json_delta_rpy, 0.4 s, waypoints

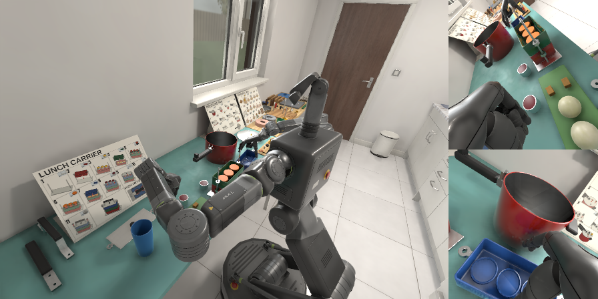R 410 -186 82, -6 20 -98, 95 30 0, 96, tips 16 -12 123, 24 104 125, 6 106 125, -10 40 66, -21 39 59. L 338 405 123, 0 0 -100, -34 94 0, 0, tips 21 -44 80, 18 -48 125, 6 -44 75, -10 -40 66, -22 -39 60. Base. Camera -247 738 764, 59 -63 -51, -69 -72 9

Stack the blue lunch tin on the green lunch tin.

{"right": {"position": {"x": -1.2, "y": -0.1, "z": -36.8}, "rotation": {"roll": 0.5, "pitch": 0.1, "yaw": 0.7}, "thumb": {"thumb_x": -0.1, "thumb_y": -0.2, "thumb_z": 0.2}, "index": {"index_x": 0.2, "index_y": 1.5, "index_z": -0.2}, "middle": {"middle_x": 0.0, "middle_y": 0.2, "middle_z": 0.0}, "ring": {"ring_x": 0.0, "ring_y": 0.2, "ring_z": 0.1}, "little": {"little_x": 0.6, "little_y": -0.1, "little_z": -0.1}}, "left": {"position": {"x": 0.1, "y": -0.1, "z": 0.0}, "thumb": {"thumb_x": 0.0, "thumb_y": -0.1, "thumb_z": 0.0}, "index": {"index_x": 0.0, "index_y": 0.2, "index_z": 0.1}, "middle": {"middle_x": 0.0, "middle_y": 0.7, "middle_z": -0.3}, "ring": {"ring_x": -0.2, "ring_y": -0.4, "ring_z": -0.1}, "little": {"little_x": 0.0, "little_y": 0.0, "little_z": -0.1}}, "base": {"forward": 0.0, "left": 0.1, "turn_left": 0.0}}
